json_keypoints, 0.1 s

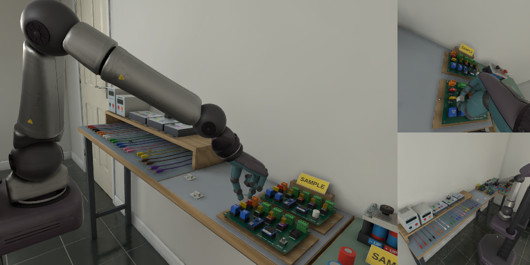R 460 -381 69, 4 -1 -100, 91 -42 4, 4, tips 15 32 124, 16 58 125, 7 45 63, -10 43 56, -22 42 51. Base. Camera -24 -720 375, 65 72 -24, 75 -66 6
{"arm": {"points": [454.6, -379.4, 188.7, 449.2, -375.8, 68.3, 470.6, -385.6, 69.4], "thumb": [15.5, 32.5, 123.7], "index": [15.9, 57.6, 125.1], "middle": [6.8, 44.6, 63.0], "ring": [-9.9, 42.8, 55.9], "little": [-21.9, 42.0, 50.7]}, "base": [0.0, 0.0, 0.000]}

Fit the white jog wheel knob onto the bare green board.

{"arm": {"points": [440.7, -448.5, 189.0, 436.8, -445.7, 68.7, 453.0, -457.5, 69.5], "thumb": [17.2, 48.8, 117.9], "index": [18.7, 41.5, 118.9], "middle": [6.7, 44.7, 63.0], "ring": [-10.0, 43.0, 55.8], "little": [-21.6, 42.1, 50.6]}, "base": [0.2, 0.0, 0.000]}
